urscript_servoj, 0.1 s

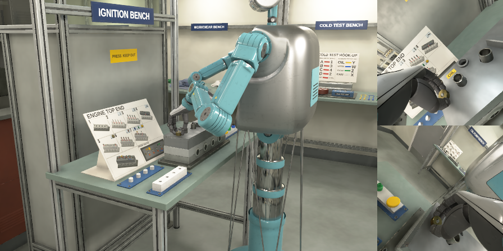R joints 79 28 -105 80 110 -92 -133, 372 -189 153, 0 -1 -100, -100 -4 0, 19, tips 15 27 124, 24 59 126, 6 62 126. L joints 12 37 -39 129 8 -84 49, 374 181 154, 0 1 -100, -100 3 0, 19, tips 16 -29 124, 23 -64 125, 6 -64 125. Torso joints 451. Base. Camera -383 1492 572, 46 -85 -25, -88 -47 0
servoj([1.3793, 0.4949, -1.8320, 1.3882, 1.9137, -1.6037, -2.3244]) # right
rq_move(205) # right
set_thumb([0.015, 0.027, 0.124]) # right
set_index([0.024, 0.059, 0.126]) # right
set_middle([0.006, 0.062, 0.126]) # right
servoj([0.2074, 0.6539, -0.6872, 2.2539, 0.1361, -1.4673, 0.8631]) # left
rq_move(204) # left
set_thumb([0.016, -0.029, 0.124]) # left
set_index([0.023, -0.064, 0.125]) # left
set_middle([0.006, -0.064, 0.125]) # left
set_torso([0.451])
set_base([0.000, 0.000, 0.0000])

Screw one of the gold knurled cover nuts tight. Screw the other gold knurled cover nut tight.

servoj([1.3503, 0.6210, -1.7809, 1.4277, 2.0235, -1.4307, -2.0289]) # right
rq_move(245) # right
set_thumb([0.016, 0.036, 0.122]) # right
set_index([0.023, 0.053, 0.124]) # right
set_middle([0.006, 0.056, 0.124]) # right
servoj([0.2825, 0.8487, -0.7102, 2.2075, 0.5148, -1.1346, 0.4821]) # left
rq_move(244) # left
set_thumb([0.015, -0.039, 0.122]) # left
set_index([0.023, -0.061, 0.124]) # left
set_middle([0.006, -0.060, 0.124]) # left
set_torso([0.450])
